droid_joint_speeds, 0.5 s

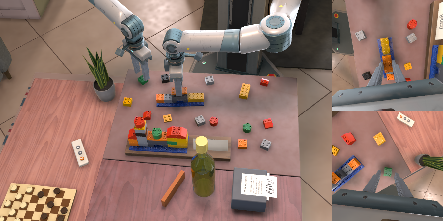R joints 93 52 -108 116 84 -75 -86, 530 -267 50, 0 0 -100, -49 -87 0, 51. L joints 88 4 -97 85 88 -83 10, 585 -81 72, 0 0 -100, 95 31 0, 31. Torso joints 639. Base. Camera 1542 347 1323, -54 -28 -80, -35 93 -10

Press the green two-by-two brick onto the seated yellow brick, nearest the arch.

[-0.05, -0.01, -0.02, -0.02, -0.05, 0.04, 0.00, 0.61, -0.02, -0.01, -0.01, -0.02, -0.01, 0.00, 0.00, 1.00, 0.000, 0.000, 0.000, 0.000]
